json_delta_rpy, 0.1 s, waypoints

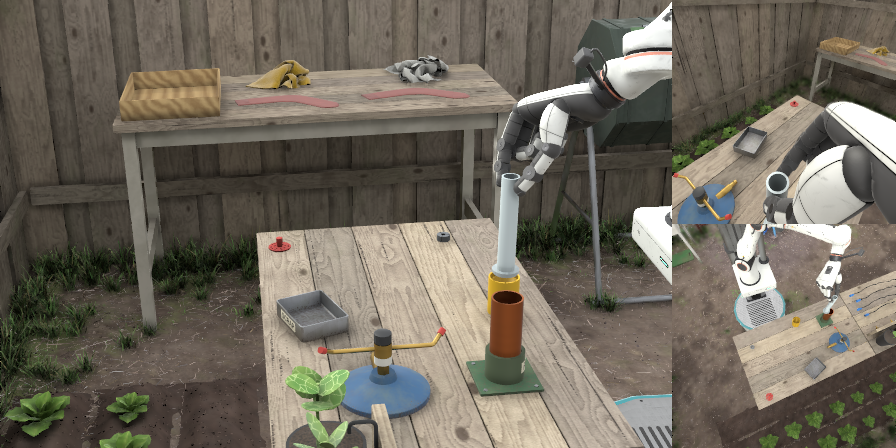R 577 410 352, 45 22 -87, 44 -90 1, 13, tips 22 41 176, 22 87 178, 9 64 89, -14 60 80, -31 60 72. Base. Camera 911 1883 890, -3 -92 -38, -100 4 -3

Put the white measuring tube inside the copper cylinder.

{"arm": {"position": {"x": 7.0, "y": 35.2, "z": -5.3}, "rotation": {"roll": 0.4, "pitch": -0.6, "yaw": 3.5}, "grip": 0.00, "thumb": {"thumb_x": 1.1, "thumb_y": 17.4, "thumb_z": -5.0}, "index": {"index_x": 2.6, "index_y": -15.6, "index_z": -4.8}, "middle": {"middle_x": -0.1, "middle_y": 0.0, "middle_z": -0.1}, "ring": {"ring_x": -0.2, "ring_y": 0.3, "ring_z": -0.2}, "little": {"little_x": 0.5, "little_y": 0.0, "little_z": -0.2}}, "base": {"forward": -0.4, "left": -0.3, "turn_left": 0.0}}
